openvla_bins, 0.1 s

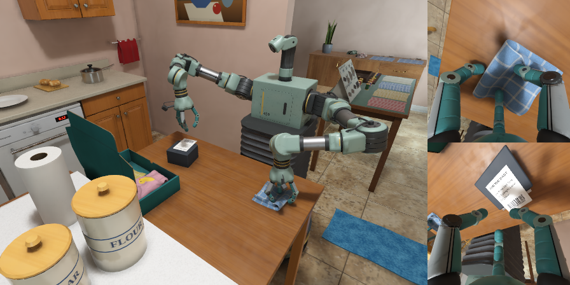R -125 -78 1209, 15 91 39, 14 -41 90, 45, tips 0 -31 146, 26 15 147, -26 16 146. L 269 218 1003, 9 89 44, -92 25 -30, 60, tips 0 38 146, 33 -19 147, -34 -18 146. Base. Camera 710, -1 -87 -50

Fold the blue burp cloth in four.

128 128 128 128 128 128 80 128 128 128 128 128 128 128 128 128 133 130 125 128 128 128 110 128 128 128 128 128 128 128 128 128 128 128 128
